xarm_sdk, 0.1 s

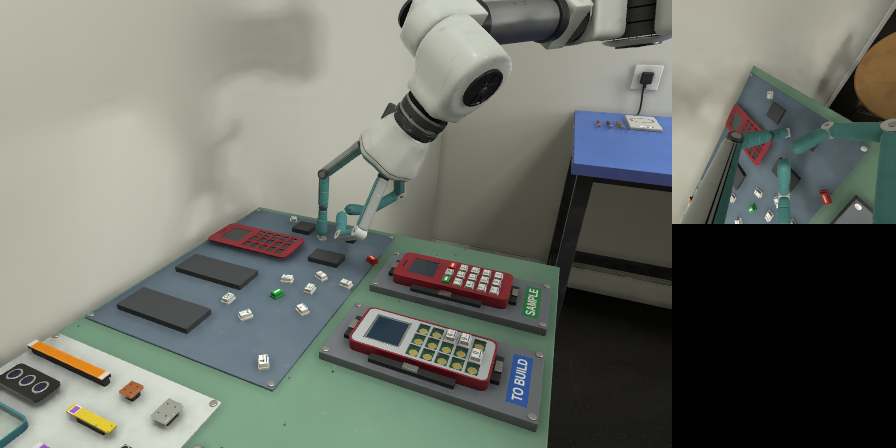R 586 48 819, 55 25 -80, -73 -33 -60, 9, tips 0 0 199, 13 8 146, -14 8 146. Base. Camera 117 402 1105, 70 -57 -43, -63 -78 -1
arm.set_servo_cartesian([585.5, 47.7, 819.0, -142.9, 0.2, -65.2])
arm.set_gripper_position(42)
arm.move_thumb(0.0, 0.1, 199.4)
arm.move_index(13.4, 8.3, 146.1)
arm.move_middle(-13.9, 8.1, 145.9)
base.move(0.0, 0.0, 0.0)

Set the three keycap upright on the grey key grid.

arm.set_servo_cartesian([583.2, 41.5, 820.9, -143.1, 0.1, -65.2])
arm.set_gripper_position(43)
arm.move_thumb(0.0, 0.6, 199.5)
arm.move_index(13.5, 8.4, 146.0)
arm.move_middle(-14.1, 8.4, 145.8)
